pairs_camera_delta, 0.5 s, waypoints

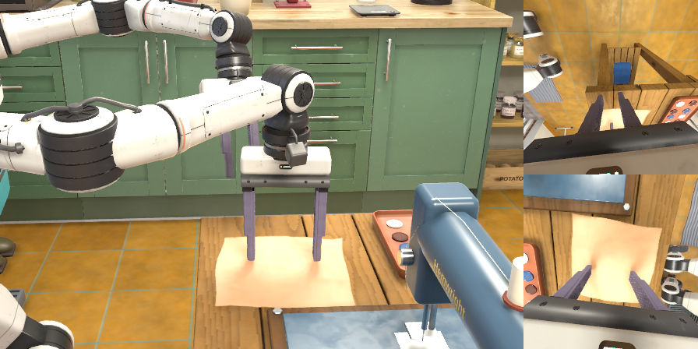R 35 118 979, 0 92 40, -100 -1 2, 90. L -36 -9 1153, 8 100 0, 98 -8 18, 35. Camera 1325, 0 -92 -40

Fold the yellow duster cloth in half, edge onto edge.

R: position x=+0 y=+11 z=+5 rotation rx=+0.1 ry=-0.1 rz=+0.0 grip=+1 | L: position x=+0 y=+0 z=+0
